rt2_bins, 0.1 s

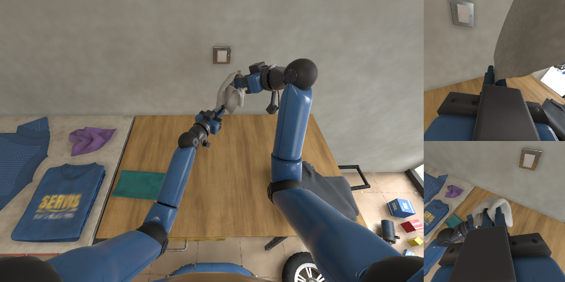R 656 -91 1280, 66 54 -53, 64 -77 0, 8. L 701 -39 1114, 84 -53 -8, -54 -84 -1, 6. Base. Head 0 52. Camera 106 0 1656, 62 0 -78, 0 -100 0

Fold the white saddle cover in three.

0 128 128 128 128 128 128 239 128 128 128 128 128 128 248 128 128 128 128 128
